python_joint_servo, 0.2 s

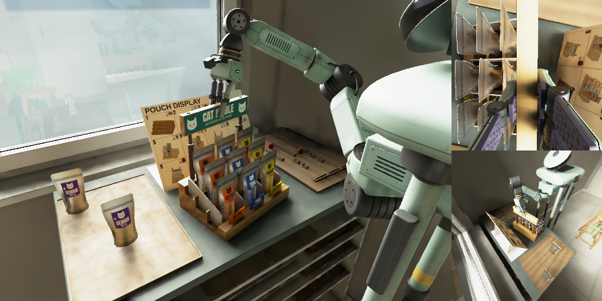R joints 39 116 -63 87 130 -102 143, 657 160 297, -7 29 -95, 98 20 -1, 17. Torso joints 602. Base. Camera -21 570 585, 74 -48 -48, -54 -84 0
arm.servo_j([0.685, 2.032, -1.105, 1.523, 2.267, -1.774, 2.500])
arm.gripper.move(0.017)
torso.move(0.602)
base.move(0.000, 0.000, 0.000)

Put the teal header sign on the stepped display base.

arm.servo_j([0.712, 2.004, -1.132, 1.590, 2.255, -1.723, 2.501])
arm.gripper.move(0.000)
torso.move(0.603)
